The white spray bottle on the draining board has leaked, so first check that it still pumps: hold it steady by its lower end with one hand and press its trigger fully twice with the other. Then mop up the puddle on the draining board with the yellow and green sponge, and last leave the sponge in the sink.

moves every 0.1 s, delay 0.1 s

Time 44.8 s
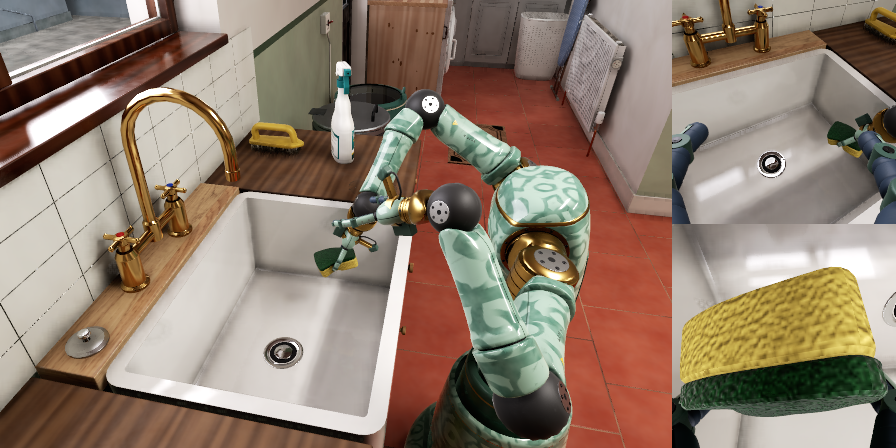C535 R500680468462592509478500402045t500474596i500529597e549599499 L506601399433541562568500573076t500544597i500457597e558628336

R502520501e490520505
R502533501t500504500e485534509
R501542501500499500500i500491500e484544512
R501539500e487544511
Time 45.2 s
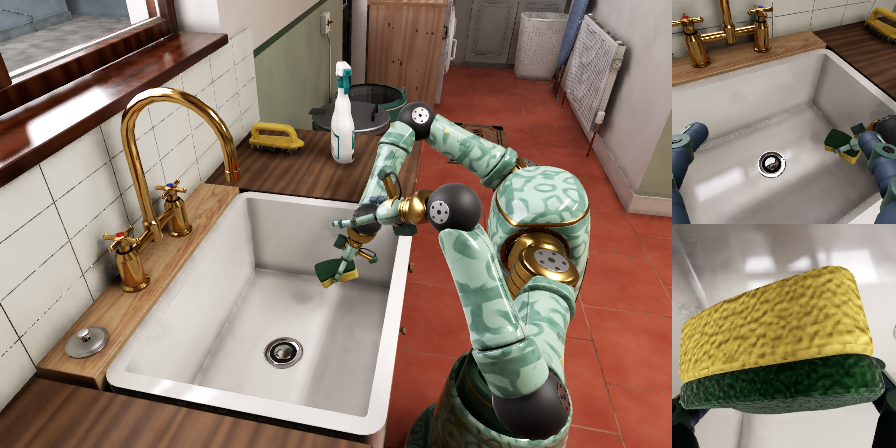C535 R500688468462592509478500402047t500473597i500531597e546607502 L506601399433541562568500573076t500544597i500457597e558628336

R502531500i500490499e492537509
R502523501500500501500t500509499i500483498e495528507
R501517501t500514498i500476496e498523506
R501511500t500515497i500475495e499519505
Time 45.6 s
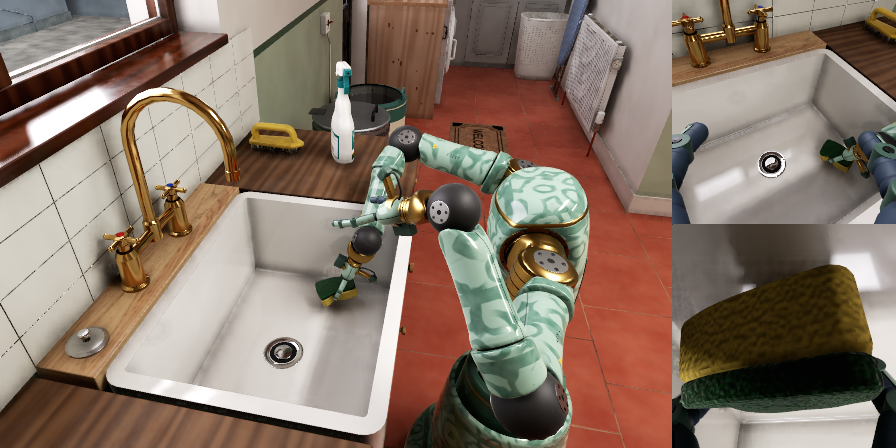C535 R500704468462592508479500402046t500473597i500530597e542623506 L506601399433541562568500573076t500544597i500457597e558629336

R501508500t500510498i500482497e499514502
R502505501t500505499i500488498e500509502
Rt500503500i500491499 L500500503499500500500
R500500502500500500500 L500499504500500500500
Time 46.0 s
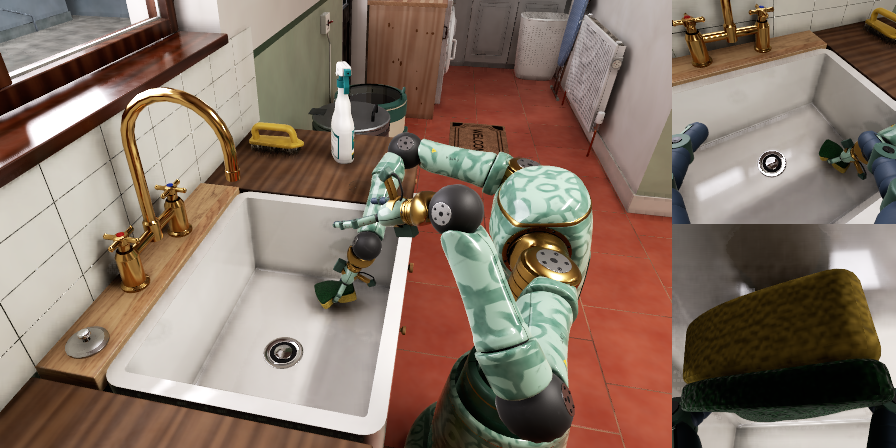C535 R500706467461592508479500402038t500477596i500525597e542628507 L507601399433541562568500574076t500544597i500457597e558628336

hold
Ri500489498
hold
R502500503
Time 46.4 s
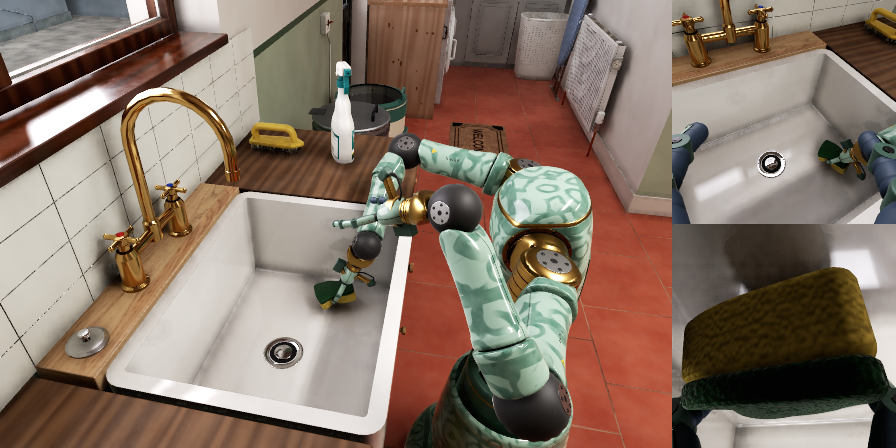C535 R500705467460591508479500402041t500475596i500527597e542628507 L507601399433541562568499574076t500544597i500457597e558628336

R501500501500500500500e498495494
Re497493491
R501498499e497490489
Re498490491
